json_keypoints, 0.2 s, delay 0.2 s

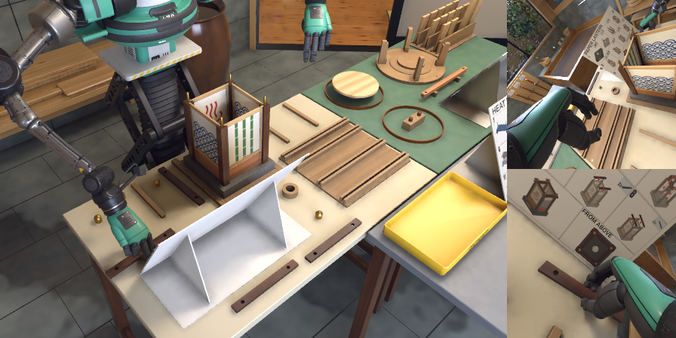R 495 -387 15, 0 0 -100, 100 8 0, 17, tips 15 26 125, 24 58 126, 6 58 125, -10 40 59, -21 39 54. L 434 254 322, 0 0 -100, -76 65 0, 24, tips 15 -27 124, 24 -66 126, 6 -66 125, -10 -41 66, -22 -39 60. Base. Camera 1241 -667 980, -55 49 -67, 66 75 1
{"right": {"points": [495.4, -386.4, 135.0, 476.7, -388.3, 15.0, 513.8, -385.2, 14.9], "thumb": [14.7, 25.7, 124.9], "index": [24.0, 58.1, 125.5], "middle": [5.8, 57.8, 125.3], "ring": [-9.7, 40.1, 59.3], "little": [-21.2, 39.4, 53.7]}, "left": {"points": [433.9, 254.1, 441.9, 417.7, 268.5, 321.9, 450.8, 240.4, 322.0], "thumb": [15.1, -27.4, 124.1], "index": [23.9, -65.7, 125.7], "middle": [6.4, -66.2, 125.0], "ring": [-9.8, -40.7, 65.7], "little": [-21.5, -39.3, 59.6]}, "base": [0.0, 0.0, 0.000]}

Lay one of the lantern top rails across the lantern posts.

{"right": {"points": [493.0, -364.1, 180.3, 481.6, -366.8, 60.3, 503.5, -362.1, 60.3], "thumb": [15.8, 41.9, 121.1], "index": [23.2, 52.0, 124.1], "middle": [6.2, 51.8, 122.8], "ring": [-9.7, 41.7, 56.3], "little": [-21.4, 40.9, 51.0]}, "left": {"points": [435.0, 253.4, 441.7, 418.9, 267.7, 321.7, 451.6, 239.9, 321.7], "thumb": [14.9, -28.0, 124.3], "index": [23.5, -65.5, 125.3], "ring": [-9.8, -40.7, 65.8], "little": [-21.4, -39.3, 59.7]}, "base": [0.1, 0.0, 0.000]}
